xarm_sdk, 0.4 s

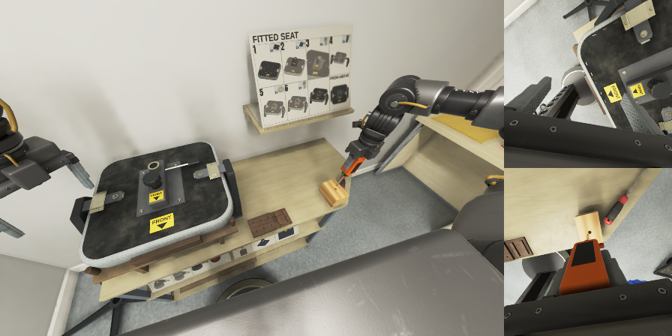R 446 -516 249, 1 0 -100, 10 -100 0, 42. L 377 313 453, -11 12 -99, 81 -57 -16, 110. Base. Head -15 50. Camera 125 -21 751, 62 -17 -77, -26 -97 0
right.set_servo_cartesian([445.6, -516.1, 249.4, -180.0, -0.4, 5.6])
right.set_gripper_position(323)
left.set_servo_cartesian([377.3, 312.9, 453.3, -170.5, -2.0, 54.7])
left.set_gripper_position(850)
base.move(0.0, 0.0, 0.0)
head.move(-15.0, 50.0)

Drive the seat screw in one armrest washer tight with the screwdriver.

right.set_servo_cartesian([464.4, -450.4, 323.4, -179.9, 0.0, -1.9])
right.set_gripper_position(246)
left.set_servo_cartesian([377.4, 313.5, 453.3, -170.6, -2.0, 54.7])
